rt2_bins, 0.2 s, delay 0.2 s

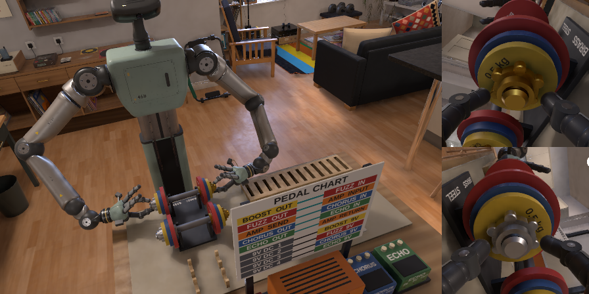R 401 -145 98, 10 99 2, 16 -4 99, 46, tips 0 -33 145, 23 102 129, 0 31 147, -23 103 129. L 403 148 97, 19 -98 -1, -24 -4 -97, 46, tips 0 33 145, 23 -102 130, 0 -31 147, -23 -100 131. Base. Camera 1319 -76 980, -78 22 -59, 33 94 -8

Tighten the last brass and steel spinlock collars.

0 128 129 127 128 123 128 162 128 128 128 128 128 128 128 128 128 128 128 128 129 128 128 129 159 128 160 128 128 128 128 128 128 128 128 128 128 128 128 128 128 128
